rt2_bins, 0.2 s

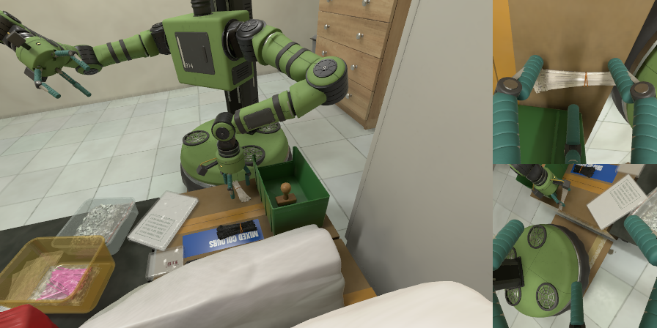R 493 -75 655, -13 76 -63, 99 14 -4, 102. L 330 266 300, 0 0 -100, -12 -99 0, 73. Camera 740 648 834, -62 -48 -62, -55 83 -10

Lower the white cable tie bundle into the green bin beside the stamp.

0 128 128 128 128 128 128 0 129 128 124 128 128 130 73
